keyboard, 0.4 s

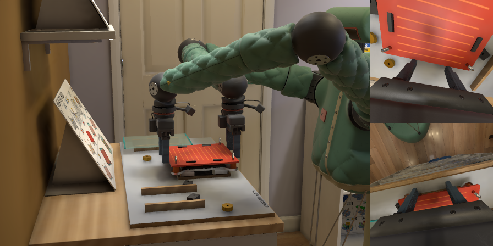R 146 438 1464, 2 100 1, 17 0 -99, 70. L -69 436 1413, -2 100 0, 17 0 -99, 70. Base. Camera 501, 0 23 97, 100 1 0

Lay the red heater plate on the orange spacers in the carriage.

R> d10 r2 w2 x1 L> a11 s1 x1
